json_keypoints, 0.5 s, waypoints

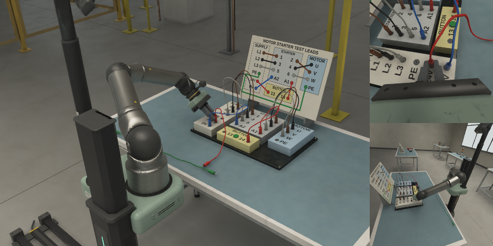R 581 177 916, 19 -69 -70, -97 -26 0, 12. Base. Camera -710 -1002 1888, 60 63 -49, 70 -71 -7
{"arm": {"points": [558.4, 259.2, 999.9, 596.3, 180.7, 915.9, 565.9, 172.5, 915.7]}, "base": [0.0, 0.0, 0.000]}

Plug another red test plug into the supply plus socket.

{"arm": {"points": [558.8, 258.6, 986.0, 590.8, 179.2, 901.4, 571.5, 174.0, 901.3]}, "base": [0.0, 0.1, 0.000]}
